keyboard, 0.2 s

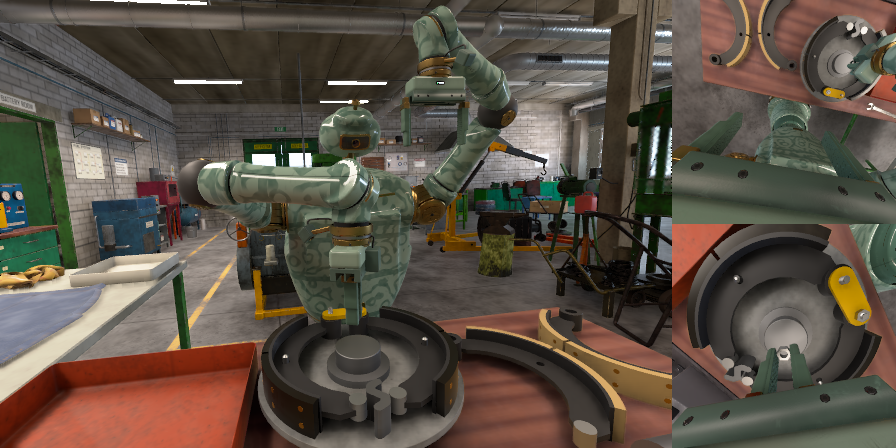R 21 219 489, 0 100 0, 25 0 97, 18. L 211 -79 665, 0 100 0, -99 0 -14, 110. Base. Camera 358, -1 14 99, 100 4 0

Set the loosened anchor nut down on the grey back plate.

R> d4 f12 s12 e14 x18
